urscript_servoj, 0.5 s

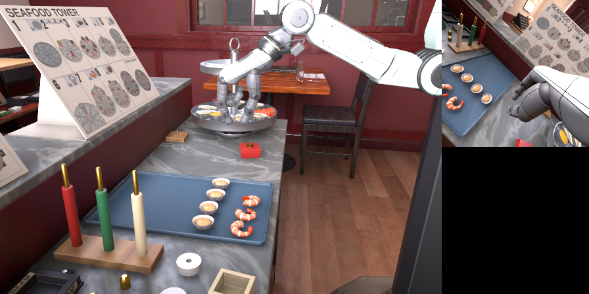R joints 33 2 114 2 -77 -4, 517 -256 164, 3 -3 -100, 87 -49 4, 7, tips 19 38 149, 21 74 150, 8 53 90, -13 49 79. Torso joints 782. Base. Camera 959 430 404, -47 -81 -36, -86 50 0
servoj([0.5826, 0.0395, 1.9924, 0.0371, -1.3520, -0.0699])
rq_move(240)
set_thumb([0.019, 0.038, 0.149])
set_index([0.021, 0.074, 0.150])
set_middle([0.008, 0.053, 0.090])
set_ring([-0.013, 0.049, 0.079])
set_torso([0.782])
set_base([0.000, 0.000, 0.0000])

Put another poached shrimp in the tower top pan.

servoj([0.3691, 0.0501, 1.7747, 0.1240, -1.1634, -0.1950])
set_index([0.021, 0.075, 0.150])
set_base([0.000, 0.000, 0.0001])
